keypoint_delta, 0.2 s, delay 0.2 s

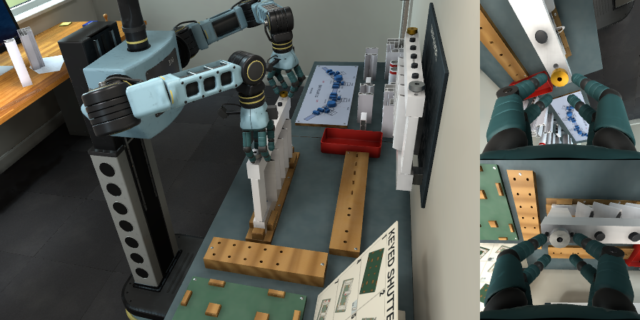R -5 578 892, 8 100 -2, 26 0 97, 37, tips 18 -26 131, 19 27 131, -19 23 130, -19 -23 130. L 88 580 1240, 5 100 6, -77 0 64, 34, tips 19 24 131, 19 -26 131, -19 -20 130, -19 20 130. Base. Camera 834, -6 56 83, 99 10 0

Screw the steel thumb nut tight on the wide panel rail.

R497500508555499534435500506t500500500i500500500m500503500r500496500 L492500501474501449483501557t500500500i500502500m500495501r500503501 B500500500
